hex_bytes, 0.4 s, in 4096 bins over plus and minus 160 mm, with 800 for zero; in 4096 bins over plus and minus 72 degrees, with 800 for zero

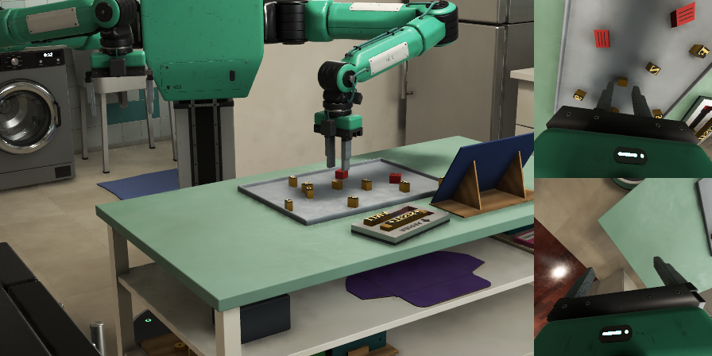R -319 350 1695, 0 100 0, 99 0 12, 110. L 157 524 1842, 1 100 0, 71 -1 -71, 34. Base. Camera 1450, -1 29 96, 100 2 0

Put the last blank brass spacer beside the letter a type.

8008008008008008000008027FE82E7FF7FD806B0C800800800
